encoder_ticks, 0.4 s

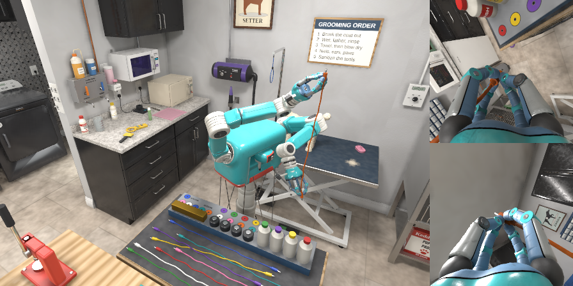R joints 146 62 -97 102 4 -64 -27, 451 -137 1681, 67 8 74, 44 76 -49, 4, tips 0 -2 122, 14 0 123, 0 15 123, -6 0 125. L joints 122 12 -85 82 -98 74 -47, 458 -138 1135, 60 -12 -79, -69 -58 -43, 5, tips 0 3 122, 13 0 121, 0 -16 122, -6 0 123. Torso joints 468. Base. Camera 934 -1026 1923, -68 55 -48, 63 78 -1
3714,2759,944,3207,2097,1315,1744,4,0,-2,122,14,0,123,0,15,123,-6,0,125,3430,2189,1077,2984,929,2889,1514,5,0,3,122,13,0,121,0,-16,122,-6,0,123,468,0,0,2048

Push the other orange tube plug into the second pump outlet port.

3715,2762,945,3210,2097,1315,1743,0,0,10,114,-4,3,112,-3,-4,112,18,0,108,3432,2188,1077,2985,929,2890,1516,0,0,-25,98,-20,-1,93,-1,22,89,30,0,85,468,-7,3,2013
